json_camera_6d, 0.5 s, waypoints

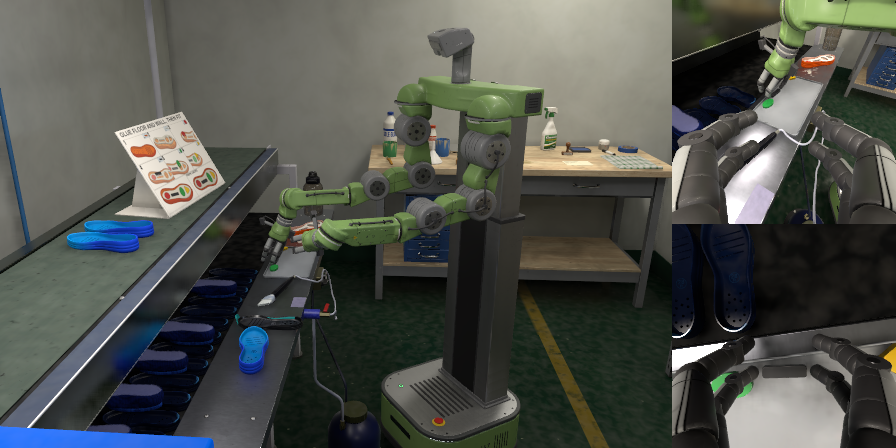R -246 124 2204, -35 86 38, 21 -33 92, 59, tips 19 -38 147, 18 37 147, -18 37 146, -18 -37 146. L -94 65 1897, -32 14 94, 93 -13 34, 55, tips 19 36 147, 18 -36 147, -18 -36 146, -18 36 147. Base. Camera 869, -1 -94 -33
{"right": {"position": [-0.246, 0.124, 2.204], "rotation": [-0.913, -0.404, 0.062, 0.207, -0.325, 0.923], "gripper": 0.059, "thumb": [0.019, -0.038, 0.147], "index": [0.018, 0.037, 0.147], "middle": [-0.018, 0.037, 0.146], "ring": [-0.018, -0.037, 0.146]}, "left": {"position": [-0.094, 0.065, 1.897], "rotation": [-0.166, -0.982, 0.088, 0.932, -0.127, 0.340], "gripper": 0.055, "thumb": [0.019, 0.036, 0.147], "index": [0.018, -0.036, 0.147], "middle": [-0.018, -0.036, 0.146], "ring": [-0.018, 0.036, 0.147]}, "base": [0.000, 0.000, 0.000]}

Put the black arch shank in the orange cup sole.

{"right": {"position": [-0.246, 0.126, 2.204], "rotation": [-0.912, -0.404, 0.062, 0.207, -0.325, 0.923], "gripper": 0.048, "thumb": [0.019, -0.031, 0.147], "index": [0.018, 0.031, 0.147], "middle": [-0.018, 0.032, 0.147], "ring": [-0.018, -0.032, 0.147]}, "left": {"position": [-0.094, 0.065, 1.897], "rotation": [-0.166, -0.982, 0.087, 0.932, -0.127, 0.340], "gripper": 0.055, "thumb": [0.019, 0.036, 0.147], "index": [0.018, -0.035, 0.147], "middle": [-0.018, -0.035, 0.146], "ring": [-0.018, 0.036, 0.147]}, "base": [0.000, 0.000, 0.000]}
